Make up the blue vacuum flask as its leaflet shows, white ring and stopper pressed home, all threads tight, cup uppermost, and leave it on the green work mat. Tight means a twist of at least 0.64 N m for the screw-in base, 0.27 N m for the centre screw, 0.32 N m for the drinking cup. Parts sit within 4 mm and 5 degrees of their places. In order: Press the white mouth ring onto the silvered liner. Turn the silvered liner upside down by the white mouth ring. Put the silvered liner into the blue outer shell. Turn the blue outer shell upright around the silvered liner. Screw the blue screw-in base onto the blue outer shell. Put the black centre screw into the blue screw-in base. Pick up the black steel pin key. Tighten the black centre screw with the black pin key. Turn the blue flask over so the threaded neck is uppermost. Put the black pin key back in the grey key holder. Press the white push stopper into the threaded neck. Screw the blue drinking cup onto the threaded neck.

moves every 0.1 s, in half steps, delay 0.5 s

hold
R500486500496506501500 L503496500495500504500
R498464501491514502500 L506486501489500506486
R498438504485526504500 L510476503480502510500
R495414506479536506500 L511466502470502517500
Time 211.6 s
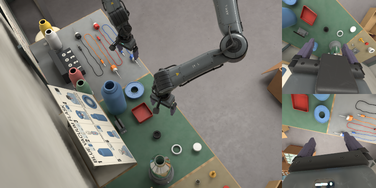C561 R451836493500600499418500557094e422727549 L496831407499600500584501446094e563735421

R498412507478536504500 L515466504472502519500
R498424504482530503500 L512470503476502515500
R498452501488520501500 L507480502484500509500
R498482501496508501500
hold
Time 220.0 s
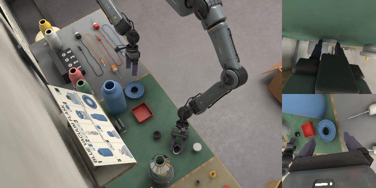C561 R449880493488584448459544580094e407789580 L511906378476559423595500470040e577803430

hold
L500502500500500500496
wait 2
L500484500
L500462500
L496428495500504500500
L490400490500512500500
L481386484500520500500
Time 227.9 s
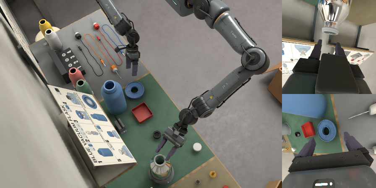C561 R449880493488584448459544580094e407789580 L493841353438544435572500431068e591763425

L520522513479510526500
L509516506484508519500e478564507
L501510502490506513500
hold
hold
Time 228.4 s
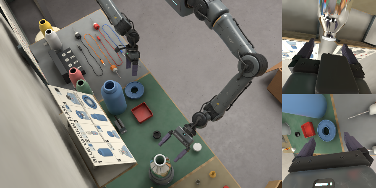C561 R449880493488584448459544580094e407789580 L500849358423513437563500422094e588779425

hold
hold
hold
L489502488498500501500
L473504475
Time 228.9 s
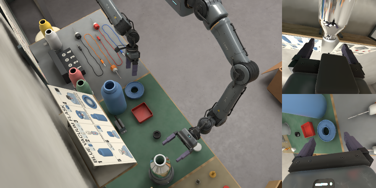C561 R449880493488584448459544580094e407789580 L501851358420501440560500420094e585788427

L457502467
L449500463
L452500463
L457498467
L469500476
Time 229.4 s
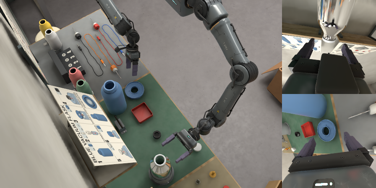C561 R449880493488584448459544580094e407789580 L497852355420500440560500420094e583791427

L481500484
L492500493
hold
hold
L500500500500500500460
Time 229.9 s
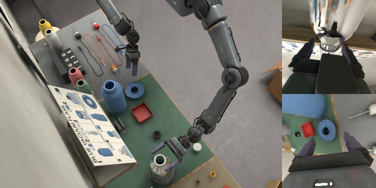C561 R449880493488584448459544580094e407789580 L485852346420500440560500420094e575797426

L500500500500500500460
L500500500500500500460
hold
hold
L500500500500500500462
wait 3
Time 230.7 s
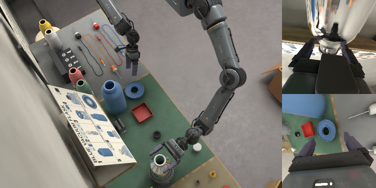C561 R449880493488584448459544580094e407789580 L485852346420500440560500420088e574798426

hold
hold
hold
hold
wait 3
L500484500
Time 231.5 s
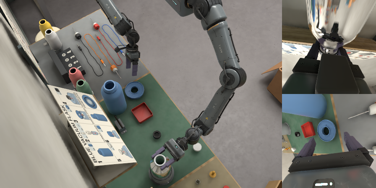C561 R449880493488584448459544580094e407789580 L485852346420500440560500420058e574798426

L500466500
L500448497
L500436497
L499432498
R502498499 L500434500
R503490498498500501500 L501432504505500504500
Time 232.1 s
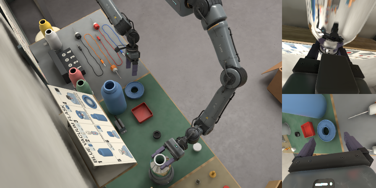C561 R449880493488584448459544580094e407789580 L485847346420500440560500420058e576795425

R507478492496498501500 L502436509513500510500
R515452484494498502500 L506462521528502521500
R523426478491498502500e497472482 L507496532542502529500
R528416477491498502500e496466478 L506516538547502535500
R526414475490496503462e500468477 L507526540549502535500
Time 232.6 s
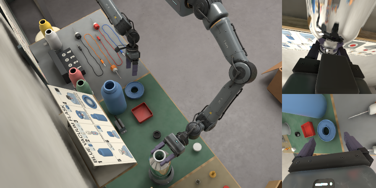C561 R450879493488584447459544579094e407789580 L485829347420500440560504420058e584780423

R528416474490494503500e503468475 L506532541548502534500
R528418474489492506500e502466473 L505534544548500534500
R527420472489488508500e502464473 L503536553549500535500
R527424472490484510500e501462474 L498536564551502534500
R527426472490478513500e503460480 L496538571551502534500
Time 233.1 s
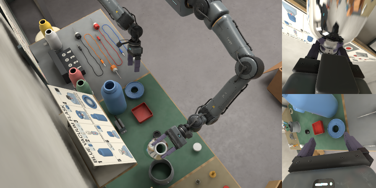C561 R456860487488579440456550575094e406781576 L487830355419501441552547429058e587776424

R527428472488474517500e502458486 L494538578549500535500
R527432472486470521500e498460491 L489540588548500534500
R527434472485464524500e497458500 L486544598550502533500
R527438472485462526500e498462504 L486544604551504534500
R525440473485460529500e496468508 L484540608548502534500
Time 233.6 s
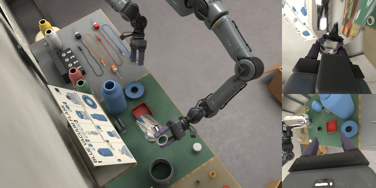C561 R464836479491570430439552560056e407771569 L487841373418502443526590466058e588780425

R525444476486460528500 L482540609550502533500e486558518
R524448479485460526500 L482538609551504534500e486556521
R523452480485460524500 L484532605550506533500
R522456483488462521500 L487532602551508531500
R522460489490462520500 L489528598551508531500
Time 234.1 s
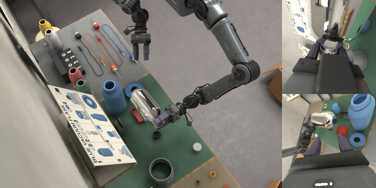C561 R471820472500560420414541530056e407760568 L484852399417502445498600507058e586793429

R521466492492464519500 L490524593550508530500e507548540
R516472495495466516500 L490522590552510529500e511542542
R516476498498466514500 L494520588552512529500e516536541
R516480498500466513500 L494514582551514527500e513530538
R516484501500466513500 L496514581551514524500e507524530
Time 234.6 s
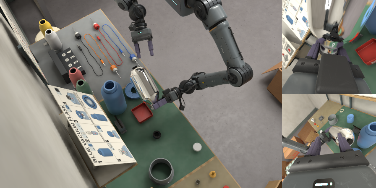C561 R478807468518553417403521492056e405753572 L480861428413502450471580553058e584808436

R514490502500466513500 L495512579552512523500
R511498502500468510500 L495512576550512520500
R510514503500474507500 L497510562539510515500
R508526501499482506500 L499506541526508511500
R506522501 L498502521514506505500
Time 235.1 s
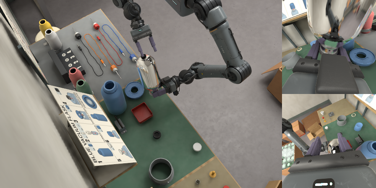C561 R482801467537554425409506459056e406748573 L478867453408501461464535586058e587818447

R500510500500498500500 L500500507506502501500
hold
hold
hold
hold
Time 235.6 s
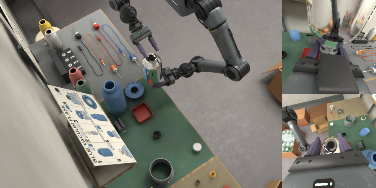C561 R485804468548557434419500441056e406748572 L478869467405500469469501595058e587822453

R500506497500500503500
R499514496
R500522497
R500526500
R500520500
R499512498
hold
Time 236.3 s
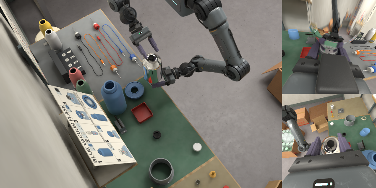C561 R484806467548558434419499441056e406749572 L478869467405501469469500595058e588822453

hold
R500500500500500500462
hold
hold
hold
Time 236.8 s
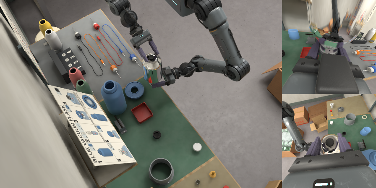C561 R484810467548558434419499441056e406752571 L478869467405501469469500595058e588822453

hold
hold
L499498498501500502500
hold
L500498500
hold
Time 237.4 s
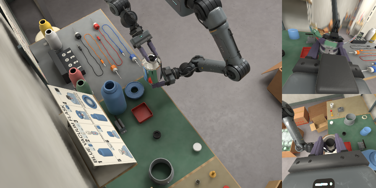C561 R484810467548558434419499441027e406752571 L478869467405501469469500595058e587822453

hold
L500498500500500500536
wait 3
L500502500
hold
L507502502
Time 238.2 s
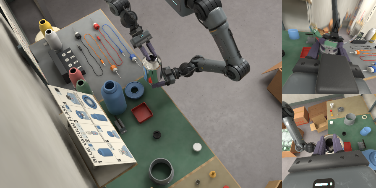C561 R484810467548558434419499441026e406752571 L478869468405500469469500595063e587822453

L523502508
L540502513
L550502517
L556504518e535488516
L557502519e545486526
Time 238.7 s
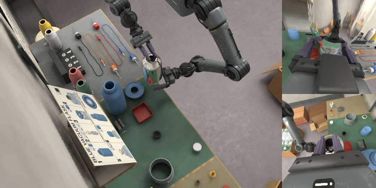C561 R484811467548558434419499441026e406752571 L478869468405500469469500595094e588822453

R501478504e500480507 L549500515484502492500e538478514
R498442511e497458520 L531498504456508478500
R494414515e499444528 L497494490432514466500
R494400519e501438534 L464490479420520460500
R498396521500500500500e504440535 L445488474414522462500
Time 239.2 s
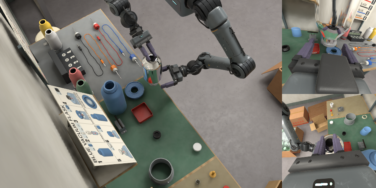C561 R484811467548558434419499441026e406752571 L492870472405501469469500595094e596818456

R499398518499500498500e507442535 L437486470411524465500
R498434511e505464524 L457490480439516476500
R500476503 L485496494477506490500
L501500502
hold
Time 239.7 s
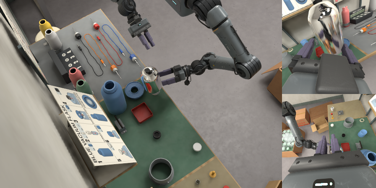C561 R484787471548557433419499441018e406738578 L489868469403513479492564576094e596809445

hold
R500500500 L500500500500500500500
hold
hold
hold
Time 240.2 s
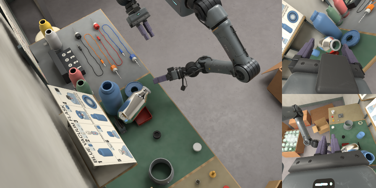C561 R484779473548557433419500441018e407733581 L483867467403519482505583556094e593806441

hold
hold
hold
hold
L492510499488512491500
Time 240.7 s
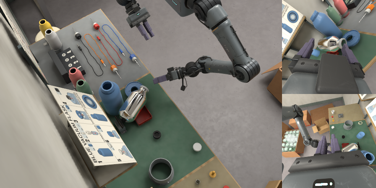C561 R484779473548557433419500441018e407733581 L484867467403519482506583556094e593806441

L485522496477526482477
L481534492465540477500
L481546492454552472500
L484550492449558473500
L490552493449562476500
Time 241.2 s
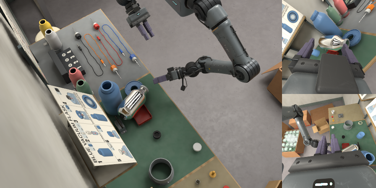C561 R484779473548557433419500441018e407733581 L483868467403521485510584553094e593805440

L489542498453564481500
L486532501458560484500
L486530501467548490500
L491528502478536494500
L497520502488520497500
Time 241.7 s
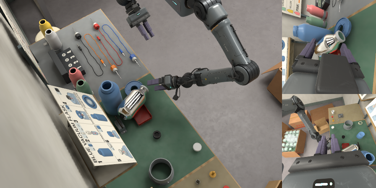C561 R484779473548557433419499441018e407733581 L478881465413546520545589493071e587795430

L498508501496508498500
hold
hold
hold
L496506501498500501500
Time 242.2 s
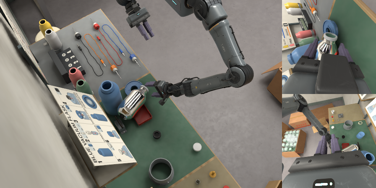C561 R484779473548557433419499441018e407733581 L475888465426558536542580457071e581795427

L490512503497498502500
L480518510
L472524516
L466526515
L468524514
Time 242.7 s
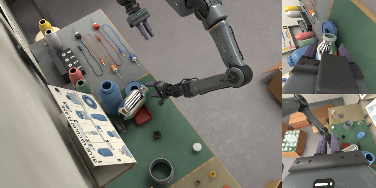C561 R484779473548557433419500441018e407733581 L475889465426558536542580457071e580796427

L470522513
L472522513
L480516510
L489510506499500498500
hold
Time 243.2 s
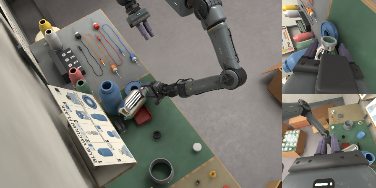C561 R484779473548557433419500441018e407733581 L467895469426557535542580457071e575804430

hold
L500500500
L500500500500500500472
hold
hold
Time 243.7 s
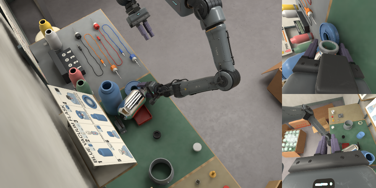C561 R484779473548557433419499441018e407733581 L463898471426558535542580456071e571809432

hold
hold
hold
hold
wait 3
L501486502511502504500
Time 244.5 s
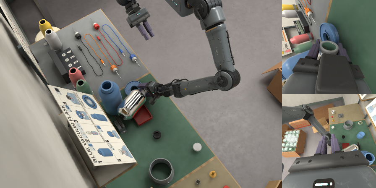C561 R484779473548557433419500441018e407733581 L463898471426558535542580456057e571809432

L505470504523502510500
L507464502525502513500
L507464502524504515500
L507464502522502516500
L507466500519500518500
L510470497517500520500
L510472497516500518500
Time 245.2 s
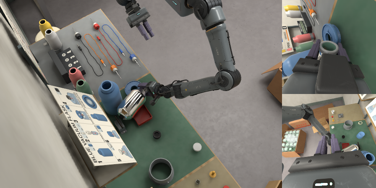C561 R484779473548557433419500441018e407733581 L464894472424550542538586466056e572808431

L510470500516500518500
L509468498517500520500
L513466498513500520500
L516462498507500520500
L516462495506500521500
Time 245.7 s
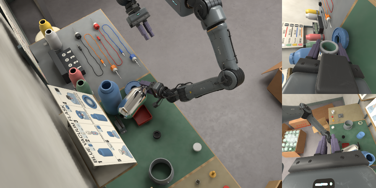C561 R484779473548557433419500441018e407733581 L467885472419527552523596486056e576807432

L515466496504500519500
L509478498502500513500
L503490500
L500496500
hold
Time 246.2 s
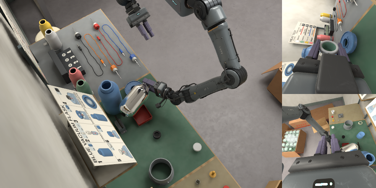C561 R484779473548557433419500441018e407733581 L470876471416508554508600498056e580808434

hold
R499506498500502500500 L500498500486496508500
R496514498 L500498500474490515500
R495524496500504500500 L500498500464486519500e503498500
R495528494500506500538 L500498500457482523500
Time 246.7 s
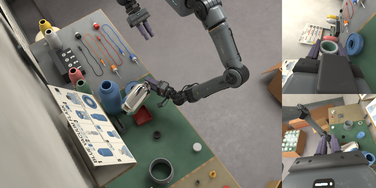C561 R484779473548557433419500441018e407733581 L472872471416500554501600500056e581808435

R495528494500506500500 L498496501452482523500
R494528495500504500500 L501498502451482522500
R494530495500504500500 L500496500453480521500
R495530494500506500500 L500496497453480521500
R495528494500506500500 L500496497453480521500
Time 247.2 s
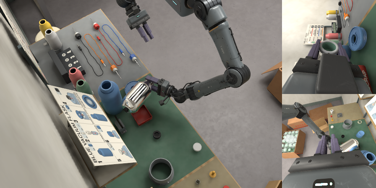C561 R483784472546557432417500444018e407735580 L472872471410501543487594470056e582807435

R494528495500506500500 L500496497452480519500
R494526495 L500494497450478517500
R495522494500504500500 L500494497449478516500
R494520495502506499500 L502496499450478513500
R494518495502506499500 L502496499450478510500
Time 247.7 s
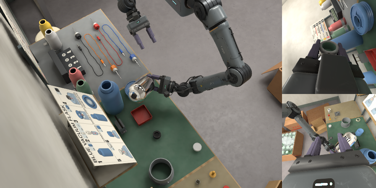C561 R481792470543557430415500448056e406740578 L472871471404499527480571432056e584810438

R494518495501506502500 L502496499449478509500
R496520495501506502500 L500496500452480506500
R498528497500504500500e501512492 L500496500464484505500
R498534497e501514492 L501496502477490502500
R499524498500502500500e499512496 L501498502488494501500
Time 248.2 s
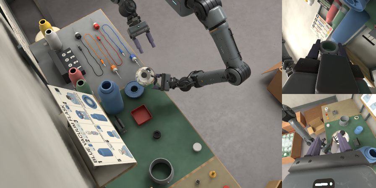C561 R480798469539557428412500453056e405744577 L472870470400493506493523403056e585815443

R499510498 L499498498496498501500
L499500498
L500498500500500500500
hold
L500500500
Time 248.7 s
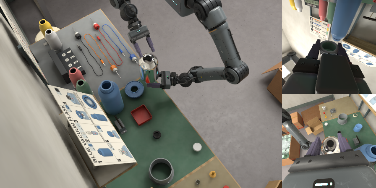C561 R479805468536558427410500456056e405747575 L473870471400491497503498400056e585819447

hold
hold
R504506502498500501500
R507510502500500503500
R507508502500500503500
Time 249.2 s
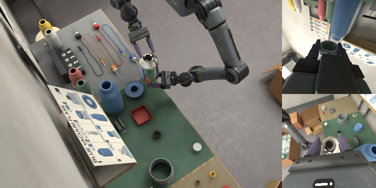C561 R479805468536558427410500456056e405747575 L473870470400491497503498400056e585819447

R503506500
R500516500
R500524500
R500520500
R499514498
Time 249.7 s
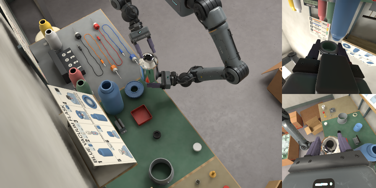C561 R480807468535558427410499456056e406748574 L473870470400491497503498400056e585819447

hold
R500502500
R500500500500500500460
hold
hold
